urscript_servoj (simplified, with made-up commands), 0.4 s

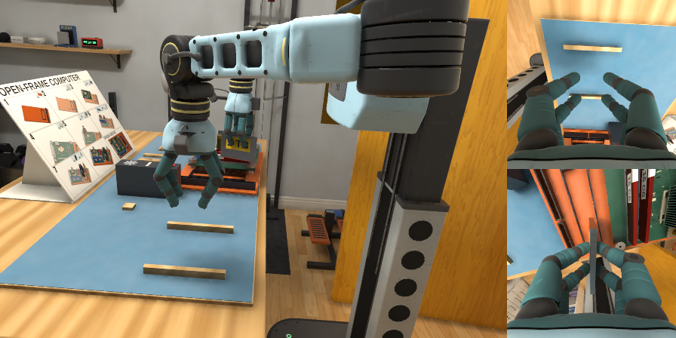R joints 93 31 -98 121 -91 84 16, 349 -53 133, -1 -1 -100, -28 -96 1, 0, tips 18 -7 130, 19 9 130, -19 8 131, -19 -7 131. L joints 109 78 -114 120 91 -83 -137, 402 321 141, 0 0 -100, 100 4 0, 31, tips 19 24 131, 19 -23 131, -19 -24 131, -19 24 131. Torso joints 744. Base. Camera 291 857 396, 1 -94 -35, -100 -4 6
right: servoj([1.6194, 0.5444, -1.7094, 2.1172, -1.5911, 1.4616, 0.2788])
right: rq_move(255)
right: set_thumb([0.018, -0.007, 0.130])
right: set_index([0.019, 0.009, 0.130])
right: set_middle([-0.019, 0.008, 0.131])
right: set_ring([-0.019, -0.007, 0.131])
left: servoj([1.8938, 1.3569, -1.9828, 2.0901, 1.5822, -1.4486, -2.3866])
left: rq_move(185)
left: set_thumb([0.019, 0.024, 0.131])
left: set_index([0.019, -0.023, 0.131])
left: set_middle([-0.019, -0.024, 0.131])
left: set_ring([-0.019, 0.024, 0.131])
set_torso([0.744])
set_base([0.000, 0.000, 0.0000])

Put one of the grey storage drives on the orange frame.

right: servoj([1.5624, 0.4224, -1.7533, 2.0456, -1.6701, 1.4126, 0.0980])
right: set_thumb([0.018, 0.022, 0.109])
right: set_index([0.019, -0.033, 0.093])
right: set_middle([-0.019, -0.035, 0.090])
right: set_ring([-0.019, 0.035, 0.091])
left: servoj([1.8940, 1.3573, -1.9826, 2.0915, 1.5827, -1.4483, -2.3856])
left: rq_move(184)
left: set_thumb([0.019, 0.023, 0.131])
set_base([0.000, 0.000, -0.0003])
